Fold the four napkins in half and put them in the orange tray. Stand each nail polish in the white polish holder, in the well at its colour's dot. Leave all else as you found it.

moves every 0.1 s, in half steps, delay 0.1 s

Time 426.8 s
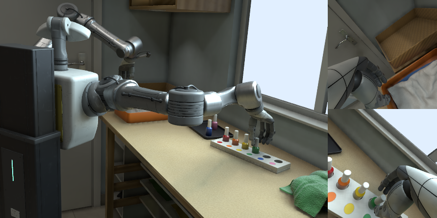C515 R597612573500600500580500560036t514525634i525577636m506577635r488577631e517560493 L458588704505599491545489411028t515472634i525428635m506427636r489427631e383504690

R498470500
R494452504
R490444510
R478446528e512492512
R468456546e516496514
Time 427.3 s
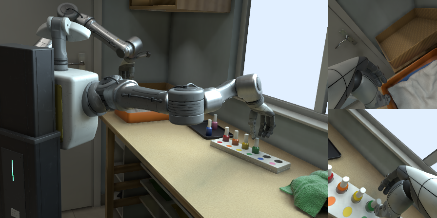C515 R596602575500600500580500560035t514525634i525577636m506577635r488577631e518559493 L458588704505599491545489411028t515472634i525428635m506427636r489427631e383504690

R458468560
R456478564
R454488564
R454492564
R454494566
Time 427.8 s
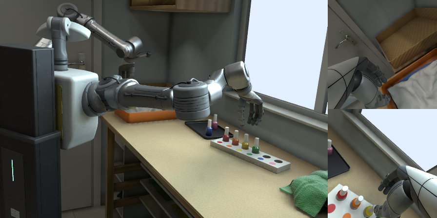C515 R587597589500600499580500560035t514525634i525577636m506577635r488577631e521556497 L458588704505599491545489411028t515472634i525428635m506427636r489427631e383504690

R454494566e528484534
R454496566
R454496564
R452498564
R452500566
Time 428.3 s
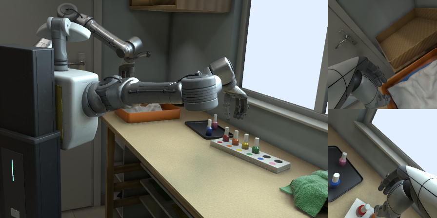C515 R576596606500600499580500560035t514525634i525577636m506577635r488577631e528551506 L459588704505599491545489411028t515472634i525428635m506427636r489427631e383504690

R454504566
R456506564
R454508564
R454514562
R460528556
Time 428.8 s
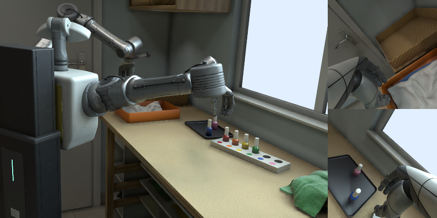C515 R565598623500600499580500560035t514525634i525577636m506577635r488577631e535544518 L459588704505599491545489411028t515472634i525428635m506427636r489427631e383504690

R466542546
R478550528
R490548510
R496538500
R496528498
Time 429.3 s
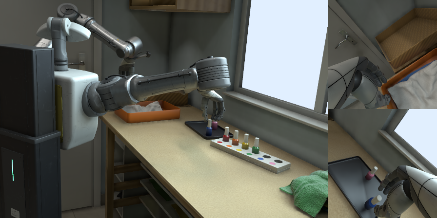C515 R558609633500600499580501560035t514525634i525577636m506577635r489577631e540542529 L459588704505599491545489411028t515472634i525428635m506427636r489427631e383504690

R496514500
R498504500
hold
R498496498
Rt500501500i500497500m500498500r500498500
Rt501504500i500494500m500495500r500495500
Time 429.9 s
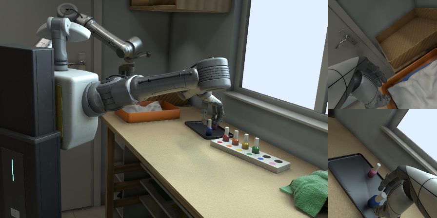C515 R558612633500600500580500560035t514525634i525577636m506577635r489577631e540542530 L458588704505599491545489411028t515472634i525428635m506427636r489427631e383504690

Rr500495500
Rt501504500i500494500m500495500r500495500
Rt501504500i500494500m500495500r500495500
Ri500494500m500495500r500495500
Rt501503500i500494500m500495500r500495500
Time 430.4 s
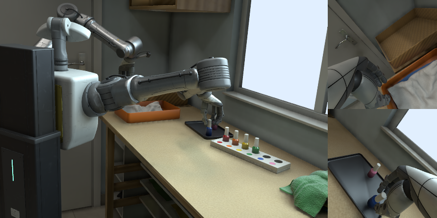C515 R558612633500600500580500560023t515530634i525569636m506570635r489571631e540542530 L458588704505599491545489411028t515472634i525428635m506427636r489427631e383504690

Rt501503500i500494500m500495500r500495500
Rt501504500i500493499m500495500r500495500
Ri500493499m500495500r500495500
Rt500501500i499497500m500495500r500494500
Rt500499500i499500500m500495500r500494500
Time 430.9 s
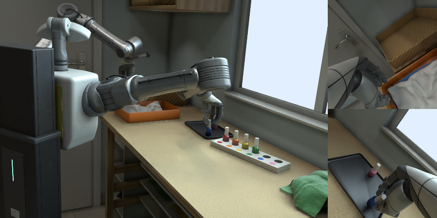C515 R558612633500600500580500560011t516534634i526560636m506562635r489563632e540542530 L458588704505599491545489411028t515472634i525428635m506427636r489427631e383504690

Rm500495500r500494500
Rt500504499i500496499m500500499r500495500
Rt501510498i499494498m500500499r500496500
Rt501510498
Rt501510498i499494498m500498499
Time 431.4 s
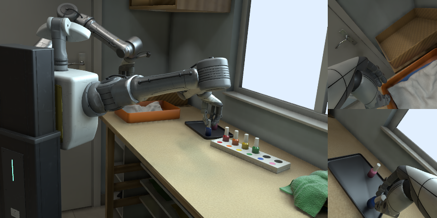C515 R558612633500600500580500560010t516533634i525559636m506560635r489554632e540542530 L458588704505599491545489411028t515472634i525428635m506427636r489427631e383504690

Rt501509498i499493498m500497499
Rt501509498
Rt501509497
Rt501510497
Rt501510497
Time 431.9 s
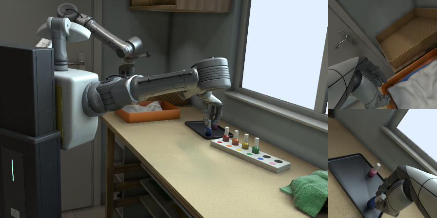C515 R558612633500600500580500560008t516535634i526559636m506560636r489553632e540542530 L458588704505599491545489411028t515472634i525428635m506427636r489427631e383504690

Rt501510497i498492497m500497498
R498496500t501510497
R498486500t501510497
R498472500t501511497
R498456498t501511497
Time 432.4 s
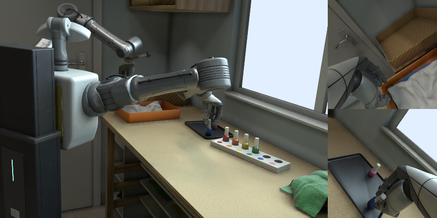C515 R558612633500600500580500560008t516535634i525559636m507560635r489553632e540542530 L459588704505599491545489411028t515472634i525428635m506427636r489427631e383504690

R498444496t501511497i498491497
R500430496t501512497
R504426490t501512497
R510430482t501513496i498491496
R516440472t501512497m500496499
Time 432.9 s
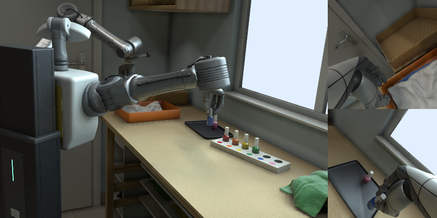C515 R559596632500600500580500560008t516535634i525559636m507560635r489553632e538541525 L458588704505599491545489411028t515472634i525428635m506427636r489427631e383504690

R524452458t501512496
R534462446t501512496
R538478440t501512496
R538486440t501512496e484530460
R538492440t501512497e484532462
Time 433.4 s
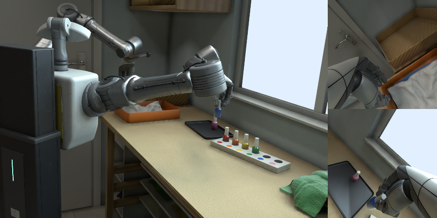C515 R566586621500600500580500560008t516535634i525559636m507559636r489553632e534544517 L459588704505599491545489411028t515472634i525428635m506427636r489427631e383504690

R538492440
R540496436
R538496436t501513496
R540496436t501513496
R540496438t501513496
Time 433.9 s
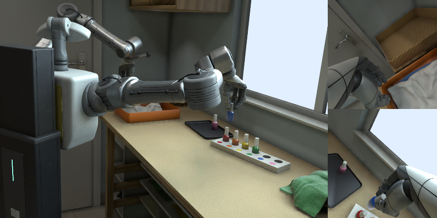C515 R578586604500600500580500560008t516535634i525559636m507559636r489553632e527552504 L458588704505599491545489411028t515472634i525428635m506427636r489427631e383504690

R540496438t501512497e484524476
R540498438
R538500438
R538500438
R538500438
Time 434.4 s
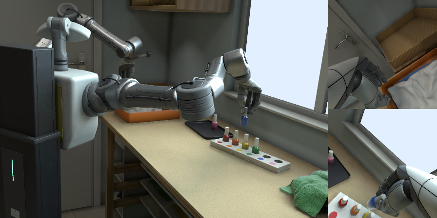C515 R588586589500600500580500560008t516535634i525559636m507559636r489553632e524557499 L459588704505599491545489411028t515472634i525428635m506427636r489427631e383504690

R538502438
R538504440e490516488
R538506442
R536518444
R534534444
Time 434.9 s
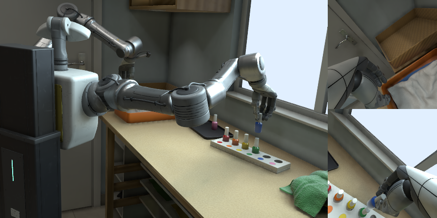C515 R599588572500600500580500560008t516535634i525559636m507559636r489553632e520561495 L459588704505599491545489411028t515472634i525428635m506427636r489427631e383504690

R526546456
R516550470e492514492
R508552482e494514494
R504548490e496510496
R500538496e498504498
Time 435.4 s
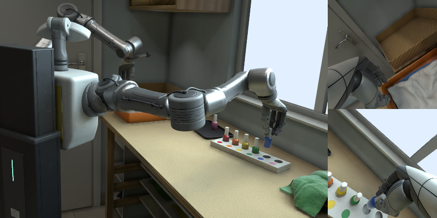C515 R605599564500600500580501560008t516535634i525559636m507559636r489553632e517563493 L458588704505599491545489411028t515472634i525428635m506427636r489427631e383504690

R498528498
R496514498
hold
hold
hold
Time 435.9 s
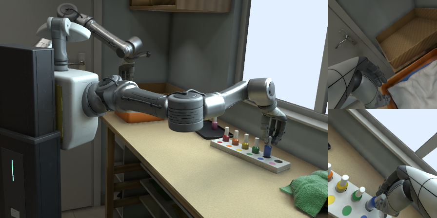C515 R605606563500600500580500560008t516535634i525559636m507559636r489553632e517564492 L458588704505599491545489411028t515472634i525428635m506427636r489427631e383504690

hold
R496498498
R496502498
R496504498
R498504498
R498506498
R498508500
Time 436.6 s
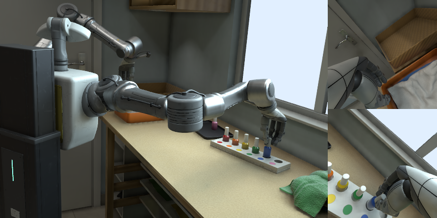C515 R605607563500600500580500560008t516535634i525559636m507559636r489553632e516564492 L458588704505599491545489411028t515472634i525428635m506427636r489427631e383504690

R496508500
R496508500
R496508498
R498508500e504488504
R498508500e504482504
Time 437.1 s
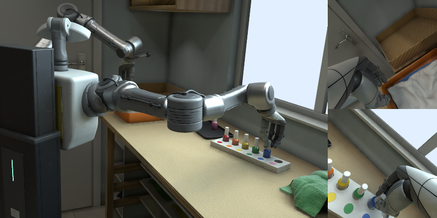C515 R605610563500600499580500560008t516535634i525559636m507559636r489553632e516564492 L458588704505599491545489411028t515472634i525428635m506427636r489427631e383504690

R498506500e504484504
Re504492504
hold
hold
hold
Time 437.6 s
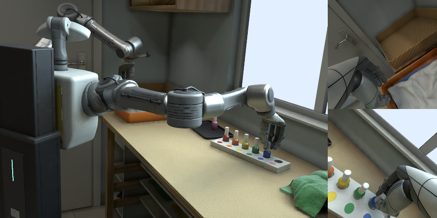C515 R605611563500600500580500560008t516535634i525559636m507559636r489553632e516562492 L458588704505599491545489411028t515472634i525428635m506427636r489427631e383504690

Rt501506498i499495498m500498499
Rt500501500i500500501m500499500
Rt500499500i500501500m500501500r500501500
hold
Rt500499500i500501499m500502500r500502500
Rt500499500i500501500m500502500r500502500
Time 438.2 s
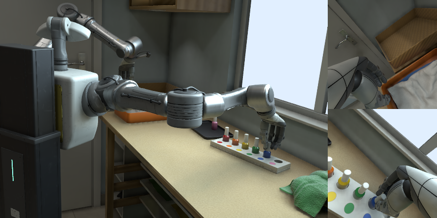C515 R605612563500600500580500560011t516533634i525561636m507561636r489554632e516562492 L459588704505599491545489411028t515472634i525428635m506427636r489427631e383504690

Rt499495500i500506500m500506500r500506500
Rt499493500i499512500m500511500r500512500
Rt499491500i500513500m500512500r500518500
Rt499493500i500511500m500510500r500512499
Rt499497500r500511500
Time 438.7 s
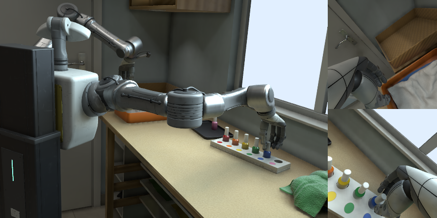C515 R605612563500600499580500560031t514525634i525573636m507573636r489569632e516562492 L458588704505599491545489411028t515472634i525428635m506427636r489427631e383504690

hold
Rt500502500
hold
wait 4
R496484498
R496470500
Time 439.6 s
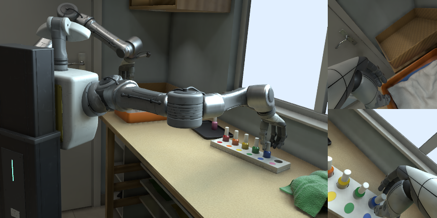C515 R605612563500600499580501560035t514525634i525577636m507576636r488577632e516562492 L458588704505599491545489411028t515472634i525428635m506427636r489427631e383504690

R496454504
R494446512
R486446530
R478454548e518492516
R472468562
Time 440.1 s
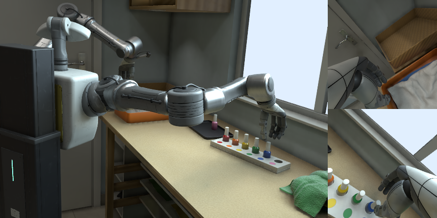C515 R604601566500600500580500560035t514525634i525577636m507576636r488577632e517560493 L458588704505599491545489411028t515472634i525428635m506427636r489427631e383504690

R471480568
R471490570
R471492570
R469492572
R469494572e528484534
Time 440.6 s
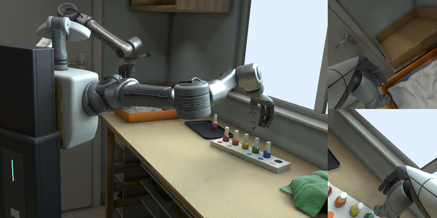C515 R596597585500600499580500560035t514525634i525577636m507576636r488577632e523554500 L459588704505599491545489411028t515472634i525428635m506427636r489427631e383504690

R471494570
R469496572
R469496572
R469496572
R471496570
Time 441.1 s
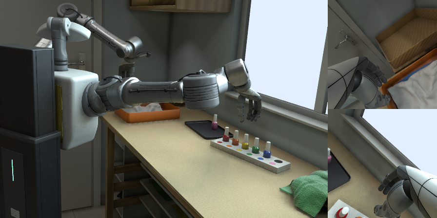C515 R590596602500600499580501560035t514525634i525577636m507576636r489577632e529550507 L459588704505599491545489411028t515472634i525428635m506427636r489427631e383504690

R469498572
R469498572
R471498572
R471498572
R469498572
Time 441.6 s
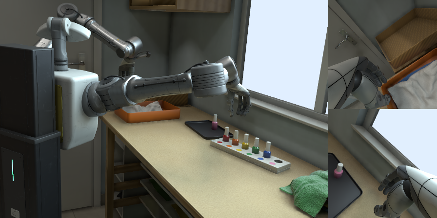C515 R582596620500600499580501560035t514525634i525577636m507576636r488577632e536544519 L458588704505599491545489411028t515472634i525428635m506427636r489427631e383504690

R469500570
R469502570
R471502570e516472566
R471502568
R471504570
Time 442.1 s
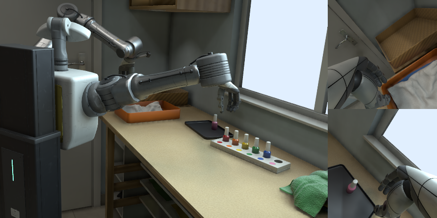C515 R575597639500600499580501560035t514525634i525577636m507576636r489577632e541538535 L459588704505599491545489411028t515472634i525428635m506427636r489427631e383504690

R471514568
R474528560
R478542548
R486548530
R492548512
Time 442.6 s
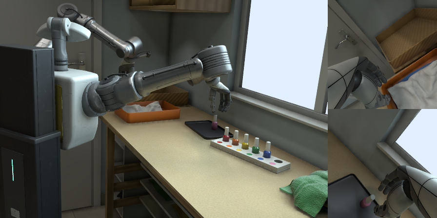C515 R569603655500600499580501560035t514525634i525577636m507576636r489577632e544534552 L458588704505599491545489411028t515472634i525428635m506427636r489427631e383504690

R496538500
R496528498
R498514498
hold
hold
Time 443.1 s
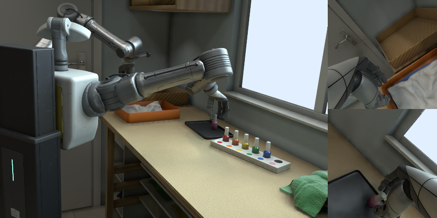C515 R568613657500600499580500560035t514525634i525577636m507576636r489577632e546537555 L458588704505599491545489411028t515472634i525428635m506427636r489427631e383504690

Rt501503500i500497500m500498500r500498500
R496496500t501506500i500493500m500494500r500495500
Rt501506500r500495500
Rt501505500i500493500m500494500r500494500
Rt501505500i500493500m500494500r500494500
Rt501504500i500493500m500494500r500494500
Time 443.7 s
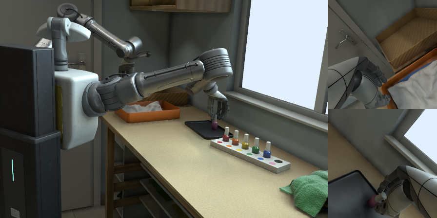C515 R568612657500600500580500560023t515531634i525570636m507570636r489571632e546537555 L458588704505599491545489411028t515472634i525428635m506427636r489427631e383504690

Rt501505500i500493500m500494500r500494500
Rt501505500i500493500m500494500r500494500
Rt501505500i500496500m500494500r500494500
Rt500500499i499498499m500494500r500494500
Rt500503499i499494498m500498499r500494500
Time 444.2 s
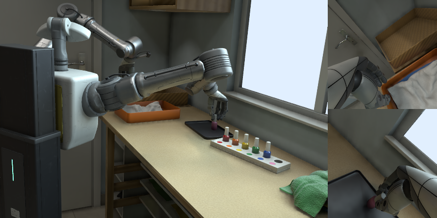C515 R568612657500600500580500560010t516535635i526562637m507562636r489562632e546537555 L458588704505599491545489411028t515472634i525428635m506427636r489427631e383504690

Rt501509497i499492497r500493500
Rt502515496i499491497m499499498
Rt502516496m499498499
Rt501512497i498493498
Rt501511497i498492498
